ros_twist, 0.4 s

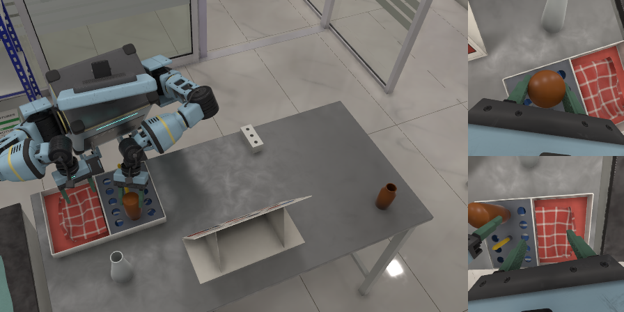R 404 -241 1043, 17 0 -98, -1 -100 0, 80. L 485 -97 978, 34 -29 -89, -65 -76 0, 58. Base. Camera 1380 -298 2361, -50 36 -79, 54 84 4

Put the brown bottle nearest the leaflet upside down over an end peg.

right_twist: {linear: {x: 0.180, y: 0.022, z: -0.021}, angular: {x: -0.03, y: -0.29, z: -0.14}}
right_gripper: {position: 0.080}
left_twist: {linear: {x: 0.000, y: -0.001, z: 0.004}, angular: {x: 0.01, y: 0.00, z: 0.00}}
left_gripper: {position: 0.082}
cmd_vel: {linear: {x: 0.000, y: 0.000}, angular: {z: 0.000}}
